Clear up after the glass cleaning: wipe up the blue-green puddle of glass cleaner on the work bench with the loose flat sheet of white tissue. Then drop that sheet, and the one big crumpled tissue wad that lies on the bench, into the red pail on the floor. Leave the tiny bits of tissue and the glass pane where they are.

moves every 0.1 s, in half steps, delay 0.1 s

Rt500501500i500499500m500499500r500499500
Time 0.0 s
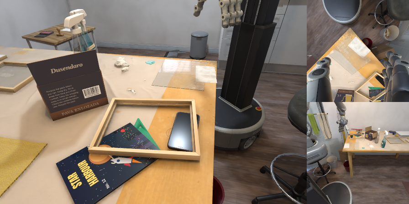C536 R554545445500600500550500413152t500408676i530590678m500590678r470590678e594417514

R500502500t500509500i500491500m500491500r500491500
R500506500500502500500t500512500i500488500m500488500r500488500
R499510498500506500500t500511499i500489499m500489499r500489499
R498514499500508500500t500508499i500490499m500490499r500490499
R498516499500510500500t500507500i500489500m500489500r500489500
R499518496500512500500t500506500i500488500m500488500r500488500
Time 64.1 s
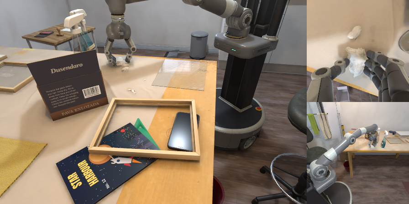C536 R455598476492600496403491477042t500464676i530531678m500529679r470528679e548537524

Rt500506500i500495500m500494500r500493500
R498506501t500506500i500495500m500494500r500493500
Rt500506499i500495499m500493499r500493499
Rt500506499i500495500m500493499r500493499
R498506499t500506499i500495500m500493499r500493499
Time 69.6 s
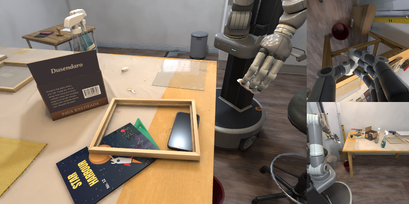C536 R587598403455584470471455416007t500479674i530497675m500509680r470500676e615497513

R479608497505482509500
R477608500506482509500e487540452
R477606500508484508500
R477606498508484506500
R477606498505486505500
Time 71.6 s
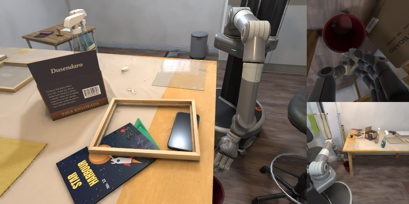C536 R565717398453582468499463407007t500479674i530497675m500509680r470500676e609575468

R478598496
R480588495
R482564496
R487542497
R491520498
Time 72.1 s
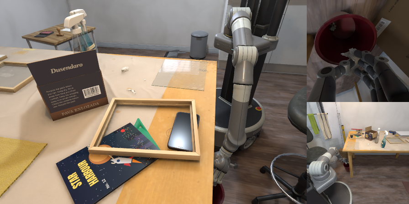C536 R560742398453582468499463407007t500479674i530497675m500509680r470500676e605602472

hold
hold
hold
Rm500485494r500494497
Rt500503498i500511502m500498497r500507501
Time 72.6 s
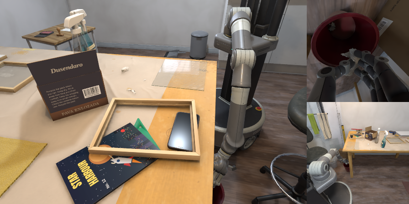C536 R559745397453582468499463407007t500479674i530497675m500509680r470500676e605606473

Rt500484502i500534505m500522500r500529504
Rt500470502i500550503m500539498r500544502
Rt500469501i500542501m500535498r500537500
Rt500477500m500525498
Rt500490500i500511499m500510499r500514499
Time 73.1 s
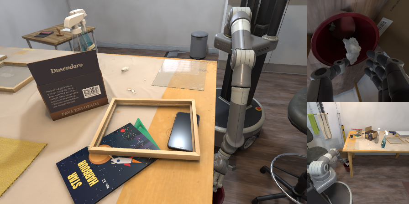C536 R559745397453582467499463407061t500457676i530540679m500541679r470537680e605606473

Rt500497500r500508499
Rr500505499
hold
hold
hold
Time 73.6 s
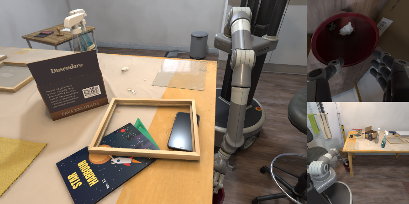C536 R559745397453582467499463407080t500447676i530550678m500550678r470551678e605606473

R506484500499500498500t500494500i500506500m500506500r500506500
R515466500501500496500t500486500i500515500m500515500r500514500
R521446501500500494500t500486500r500514500
R526432505502500491500
R533416506502498491500
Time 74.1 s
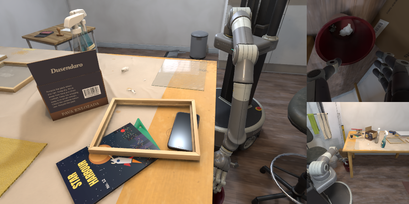C536 R562738397455583467498462407101t500437676i530562679m500562678r470562678e605596470

R537408507502498491500
R539408506502500491500
R539410506502500491500
R535414507504500491500e487410514
R531424506504500493500e482424517
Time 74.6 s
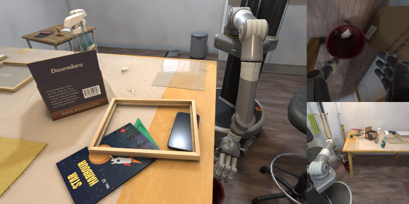C536 R572714399462587467497463407109t500433676i530565678m500565678r470565678e607568469

R522442504502500493500
R517460502
R509480502501500496500
hold
hold
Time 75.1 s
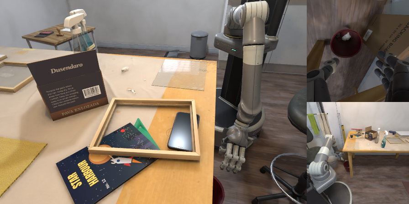C536 R578700400467589468495464407109t500433676i530565678m500565678r470565678e604553473

hold
hold
R500500500
hold
hold
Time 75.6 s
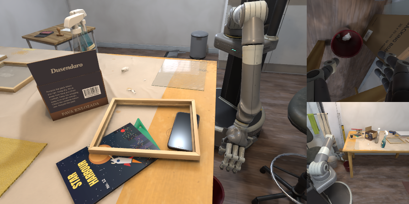C536 R578700400468589468495465407109t500433676i530565678m500565678r470565678e604554473

hold
hold
hold
hold
hold
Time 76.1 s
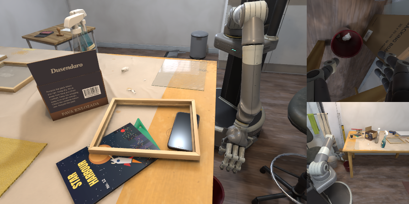C536 R578700400468589468495465407109t500433676i530565678m500565678r470565678e604554473

hold
hold
hold
hold
hold
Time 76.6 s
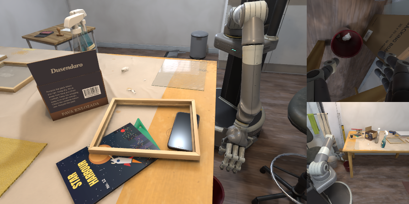C536 R578700400468589468495465407109t500433676i530565678m500565678r470565678e604554473

done
